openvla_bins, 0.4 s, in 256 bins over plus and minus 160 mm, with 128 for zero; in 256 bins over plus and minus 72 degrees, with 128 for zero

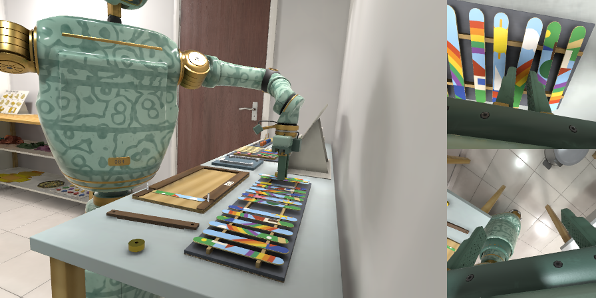R -415 -145 225, -5 99 16, -87 3 -48, 110. L 177 78 798, -5 99 16, 45 -12 89, 17. Base. Camera 240, 5 -99 -16

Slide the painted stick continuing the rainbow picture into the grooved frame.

128 128 128 128 128 128 255 80 111 96 125 196 139 28 128 128 128
